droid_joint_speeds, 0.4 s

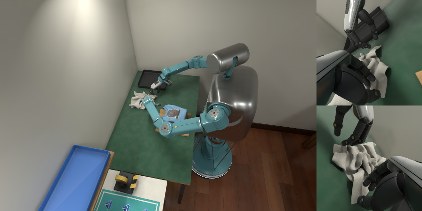R joints 65 33 -70 82 57 -47 9, 598 -124 46, 4 3 -100, 79 61 6, 23, tips 15 28 124, 21 65 126, 4 66 126. L joints 67 18 -67 69 71 -53 -22, 584 28 47, 1 -3 -100, -48 88 -3, 19, tips 15 -30 125, 21 -64 125, 4 -64 125. Torso joints 282. Base. Camera 150 829 1195, 26 -57 -78, -93 -35 -5

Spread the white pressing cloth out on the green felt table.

[0.00, -0.08, -0.03, -0.15, 0.07, -0.01, -0.12, 0.76, 0.000, 0.000, 0.000, 0.000, 0.000, 0.000, 0.000, 0.000, 0.000, 0.02, -0.15, 0.03, -0.35, 0.27, -0.09, -0.60, 0.80, 0.000, 0.000, 0.000, 0.000, 0.000, 0.000, 0.000, 0.000, 0.000, 0.000, 0.000, 0.000, 0.000]
